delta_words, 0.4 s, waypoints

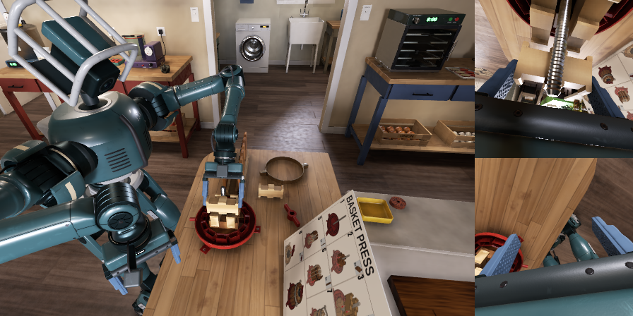R -196 500 261, 1 100 0, -83 1 -55, 106. L -56 546 496, -6 77 -63, 99 0 -11, 95. Base. Camera 1504, -1 61 80, 100 2 0

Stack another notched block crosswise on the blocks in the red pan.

R down 1 near 1 tipaway 0 L left 4 down 4 away 6 tipaway 0 close 13 B499500500
